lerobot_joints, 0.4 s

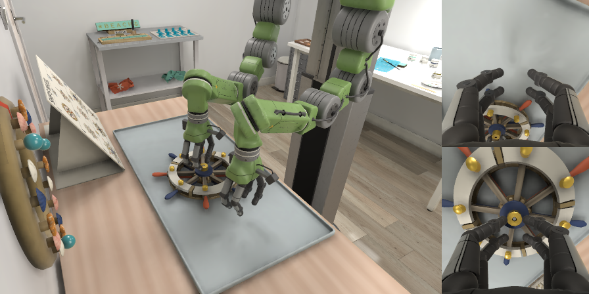R joints -31 25 24 66 115 154 115, 522 65 60, 0 0 -100, 86 51 0, 25, tips 18 -21 147, 18 20 146, -18 21 147, -18 -21 146. L joints 13 -9 76 43 125 142 -54, 512 300 72, 0 0 -100, 97 26 0, 40, tips 19 28 147, 18 -28 147, -18 -28 146, -18 28 146. Torso joints 666. Base. Camera 877 795 630, -43 -72 -54, -87 50 3
{"right_j1.pos": -30.8, "right_j2.pos": 24.7, "right_j3.pos": 24.4, "right_j4.pos": 66.0, "right_j5.pos": 114.5, "right_j6.pos": 154.1, "right_j7.pos": 114.6, "right_grip.pos": 20, "right_thumb_x.pos": 18.3, "right_thumb_y.pos": -20.7, "right_thumb_z.pos": 146.9, "right_index_x.pos": 18.4, "right_index_y.pos": 20.5, "right_index_z.pos": 146.4, "right_middle_x.pos": -18.4, "right_middle_y.pos": 20.6, "right_middle_z.pos": 146.6, "right_ring_x.pos": -18.4, "right_ring_y.pos": -20.5, "right_ring_z.pos": 146.5, "left_j1.pos": 13.5, "left_j2.pos": -9.3, "left_j3.pos": 76.1, "left_j4.pos": 43.4, "left_j5.pos": 124.7, "left_j6.pos": 142.1, "left_j7.pos": -54.1, "left_grip.pos": 31, "left_thumb_x.pos": 18.6, "left_thumb_y.pos": 27.9, "left_thumb_z.pos": 146.7, "left_index_x.pos": 18.4, "left_index_y.pos": -27.8, "left_index_z.pos": 146.7, "left_middle_x.pos": -18.4, "left_middle_y.pos": -28.2, "left_middle_z.pos": 146.4, "left_ring_x.pos": -18.4, "left_ring_y.pos": 27.9, "left_ring_z.pos": 146.5, "t1.pos": 666.1, "forward.pos": 0.0, "left.pos": 0.0, "turn_left.pos": 0.0}

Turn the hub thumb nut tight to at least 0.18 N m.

{"right_j1.pos": -31.6, "right_j2.pos": 25.0, "right_j3.pos": 29.5, "right_j4.pos": 57.6, "right_j5.pos": 120.9, "right_j6.pos": 146.3, "right_j7.pos": 68.9, "right_grip.pos": 20, "right_thumb_x.pos": 18.4, "right_thumb_y.pos": -20.5, "right_thumb_z.pos": 146.9, "right_index_x.pos": 18.4, "right_index_y.pos": 20.2, "right_index_z.pos": 146.4, "right_middle_x.pos": -18.4, "right_middle_y.pos": 21.0, "right_middle_z.pos": 146.8, "right_ring_x.pos": -18.4, "right_ring_y.pos": -20.1, "right_ring_z.pos": 147.0, "left_j1.pos": 13.5, "left_j2.pos": -9.3, "left_j3.pos": 76.1, "left_j4.pos": 43.4, "left_j5.pos": 124.7, "left_j6.pos": 142.1, "left_j7.pos": -54.1, "left_grip.pos": 32, "left_thumb_x.pos": 18.0, "left_thumb_y.pos": 27.8, "left_thumb_z.pos": 146.7, "left_index_x.pos": 18.4, "left_index_y.pos": -27.8, "left_index_z.pos": 146.7, "left_middle_x.pos": -18.4, "left_middle_y.pos": -28.3, "left_middle_z.pos": 146.7, "left_ring_x.pos": -18.4, "left_ring_y.pos": 27.8, "left_ring_z.pos": 147.2, "t1.pos": 666.1, "forward.pos": 0.0, "left.pos": 0.0, "turn_left.pos": 0.0}
